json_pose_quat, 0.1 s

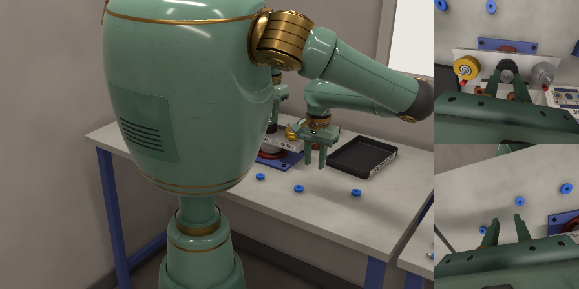R 297 -196 111, 0 0 -100, 0 100 0, 32. L 423 35 147, 0 0 -100, 14 99 0, 29. Base. Camera -816 -721 798, 70 55 -46, 61 -79 -3
{"right": {"position": [0.297, -0.196, 0.111], "rotation": [0.001, 0.002, -1.000, 0.000], "gripper": 0.032}, "left": {"position": [0.423, 0.035, 0.147], "rotation": [0.002, -0.071, -0.997, 0.000], "gripper": 0.029}, "base": [0.000, 0.000, 0.000]}

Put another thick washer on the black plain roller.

{"right": {"position": [0.297, -0.195, 0.111], "rotation": [0.001, 0.001, -1.000, 0.000]}, "left": {"position": [0.423, 0.035, 0.139], "rotation": [-0.001, -0.073, -0.997, 0.001], "gripper": 0.000}}
